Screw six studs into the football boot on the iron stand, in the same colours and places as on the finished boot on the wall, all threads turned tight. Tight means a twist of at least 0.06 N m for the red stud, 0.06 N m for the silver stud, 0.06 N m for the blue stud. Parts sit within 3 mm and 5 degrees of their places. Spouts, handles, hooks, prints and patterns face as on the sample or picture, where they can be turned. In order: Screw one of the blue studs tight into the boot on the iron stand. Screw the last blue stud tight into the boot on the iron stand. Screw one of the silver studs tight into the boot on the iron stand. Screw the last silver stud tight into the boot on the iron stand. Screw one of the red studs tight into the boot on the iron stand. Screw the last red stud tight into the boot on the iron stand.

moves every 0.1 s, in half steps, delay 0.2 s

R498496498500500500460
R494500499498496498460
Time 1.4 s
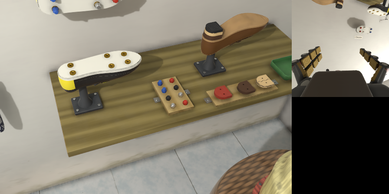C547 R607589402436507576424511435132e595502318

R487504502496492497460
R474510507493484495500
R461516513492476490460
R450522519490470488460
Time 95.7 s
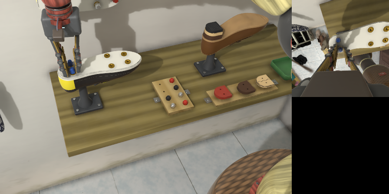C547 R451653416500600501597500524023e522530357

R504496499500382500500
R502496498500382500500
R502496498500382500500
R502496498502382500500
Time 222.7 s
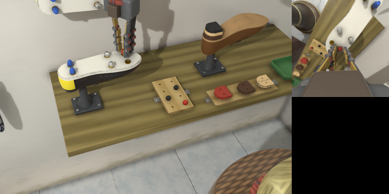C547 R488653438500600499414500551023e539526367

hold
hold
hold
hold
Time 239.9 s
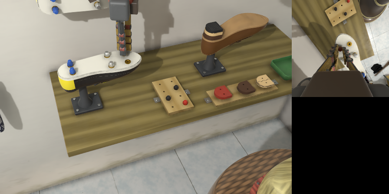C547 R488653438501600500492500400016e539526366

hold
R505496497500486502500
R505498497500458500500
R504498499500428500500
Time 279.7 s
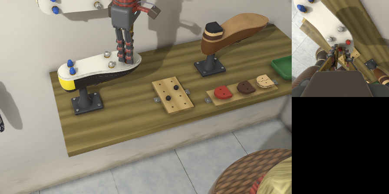C547 R491653429499600501552500585015e543522360

R502496498500612500500
R502496498500602502500
R502496498500570502500
hold
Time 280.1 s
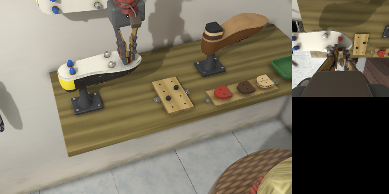C547 R491653429500600501598500521015e542522360

hold
hold
R502496498500500500510
R502496498500500500508
hold
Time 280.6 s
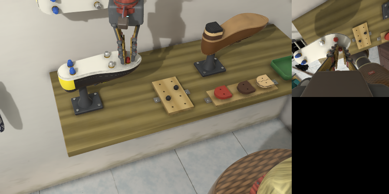C547 R491653429500600501600500500014e542522360

hold
hold
R502498500
R502498500500486502500
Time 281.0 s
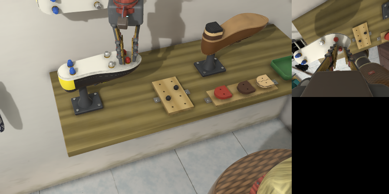C547 R491653429500600501600500500025e542522360

R502496498500450500500
R504496499500416500500
R502496498500394500500
R502498498500386500500
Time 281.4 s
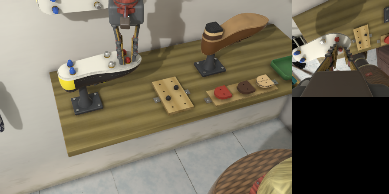C547 R491653429500600500598500522023e542522360

R502496498502382500500
R504496499502382500500
R504496499500382500500
R502498498500382500500
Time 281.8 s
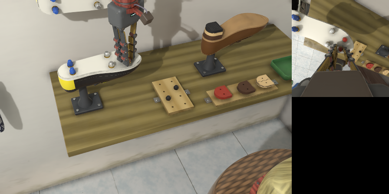C547 R491653429500600500561500579023e542522360

R502498500502382500500
R502496498502382500500
R502496498502380500500
R502496498500380500500
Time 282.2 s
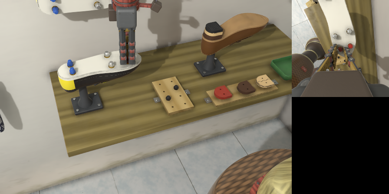C547 R491653429500600499482500598023e542522361

R504496499500382498500
R504496499502386500500
R502496498502392500500
R502496498500412500500
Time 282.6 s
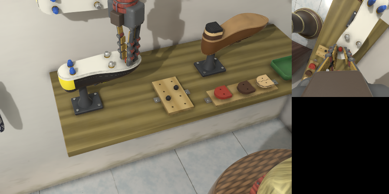C547 R491653429501600499410501544023e542522361

R502496498500450500500
hold
hold
hold
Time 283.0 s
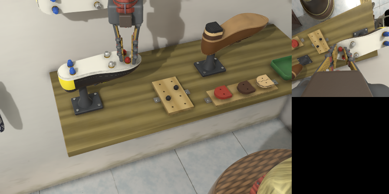C547 R491653429501600499400501495023e542522361

R502498498500500500489
hold
hold
hold
hold
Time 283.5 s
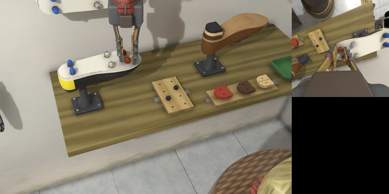C547 R491653429501600500400500494023e542522361

hold
R504496501
hold
R504496499500516500496
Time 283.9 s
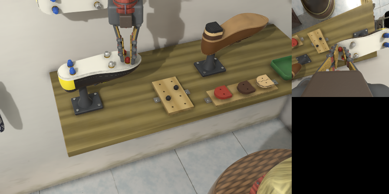C547 R491653429500600500400500494015e542522361

R504496499500552500500
R504496499500586500500
R504496499500606500500
R504496499500614500500
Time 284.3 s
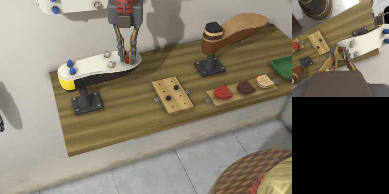C547 R491653429500600500402500517015e542522361

R504496499500618500500
R504496499498618502500
R504496499498618502500
R505496497498618500500
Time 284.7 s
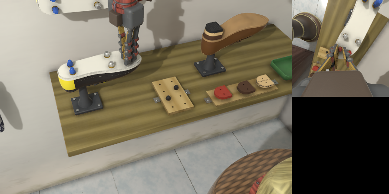C547 R491653429500600500436500577015e542522361

R503496496500618500500
R503496496500618500500
R503496496498618500500
R503496496498618502500
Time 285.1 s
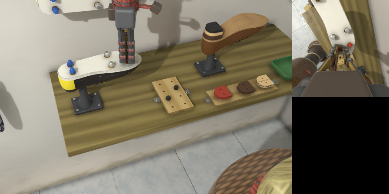C547 R491653429499600500524500597015e543522360

R502496498498618502500
R502496498500616502500
R502496498498608500500
R500496498500588500500
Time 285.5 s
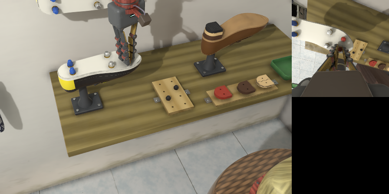C547 R491653429500600500582500557015e543522360

R500496498500550502500
hold
hold
R500496498500500500510
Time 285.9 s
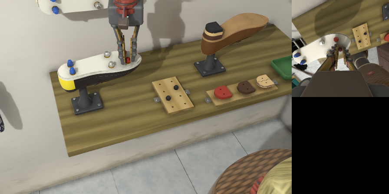C547 R491653429500600500600500499015e542522360

R500496498500500500508
hold
R502496498500498502500
hold
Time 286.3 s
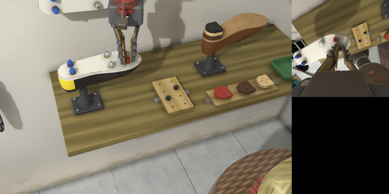C547 R491653429500600501600500498015e542522360

hold
R502496500500498500500
R502496500500468500500
R502496498500430500500
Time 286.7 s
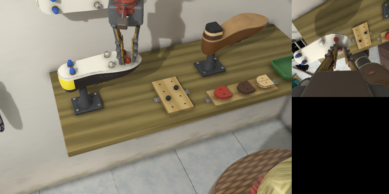C547 R491653429500600500600500499023e542522360

R504496499500402500500
R502496498502388500500
R502496498502384500500
R502498498500382500500
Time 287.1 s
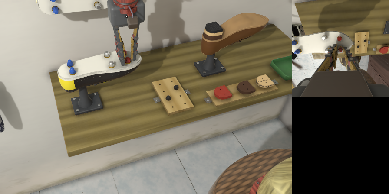C547 R491653429500600500592500539023e542522360

R502498498500382500500
R502498500500382500500
R504496499502382500500
R504496499502382500500
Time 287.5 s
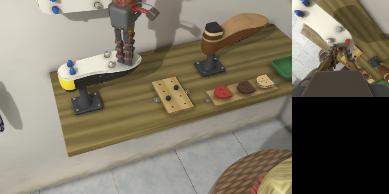C547 R491653429500600499533501594023e542522361

R504496499502382500500
R502496498500382500500
R502496498500382500500
R502496498502382500500
